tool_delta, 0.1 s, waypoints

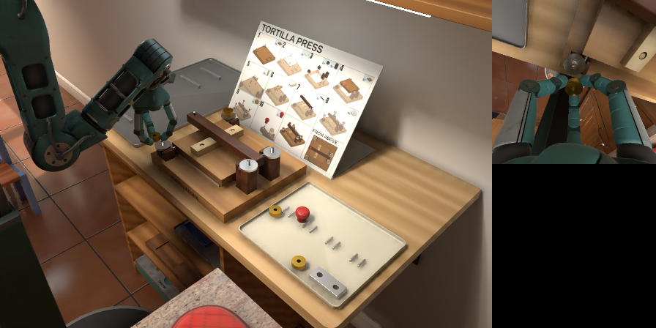R -236 616 921, 0 100 0, 53 0 -85, 24, tips 0 -20 152, 18 10 152, -18 10 152. Base. Camera 723, -1 61 79, 100 1 0

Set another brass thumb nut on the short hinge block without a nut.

R520491510500500500485t500508496i489494495m511492495 B500500500
